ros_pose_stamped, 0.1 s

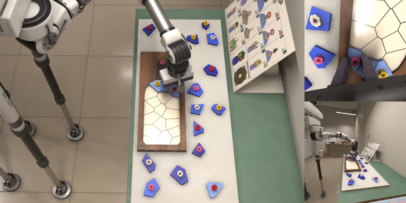R 674 29 46, 0 0 -100, -90 -44 0, 28. Base. Camera 680 -727 1246, -6 50 -86, 99 11 0
pose: {position: {x: 0.6739, y: 0.0285, z: 0.0463}, orientation: {x: -0.848, y: 0.530, z: 0.003, w: 0.000}}
gripper: {position: 0.0283}
base: {forward: 0.0000, left: 0.0000, turn_left: 0.000}

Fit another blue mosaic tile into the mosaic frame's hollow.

pose: {position: {x: 0.6739, y: 0.0285, z: 0.0494}, orientation: {x: -0.848, y: 0.530, z: 0.003, w: 0.000}}
base: {forward: -0.0002, left: 0.0001, turn_left: 0.000}
